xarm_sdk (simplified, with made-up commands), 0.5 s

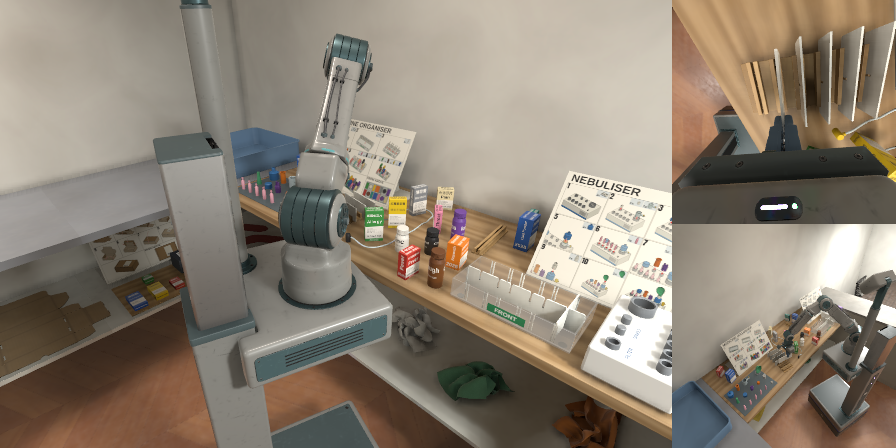R 310 475 899, 1 1 -100, 100 5 1, 2. Base. Camera -186 -644 1450, 37 81 -46, 91 -42 -2
arm.set_servo_cartesian([309.6, 474.8, 898.7, 179.5, -0.5, 92.9])
arm.set_gripper_position(15)
base.move(0.0, 0.0, 0.0)

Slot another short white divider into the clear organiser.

arm.set_servo_cartesian([343.8, 373.3, 968.5, 179.7, -0.1, 80.4])
arm.set_gripper_position(0)
